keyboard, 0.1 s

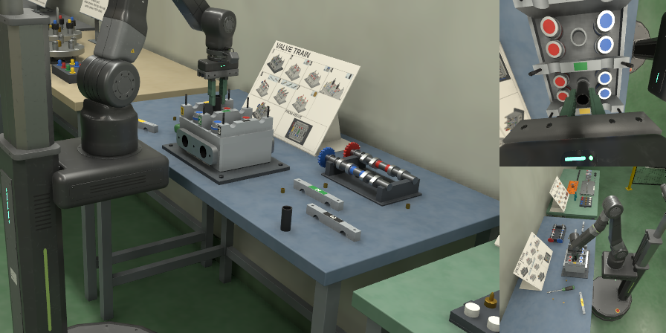R -66 531 1881, 0 100 0, -82 0 -58, 23. Base. Camera 695, 2 36 93, 100 -5 0

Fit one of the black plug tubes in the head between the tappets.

> d1 f3 s1 x23
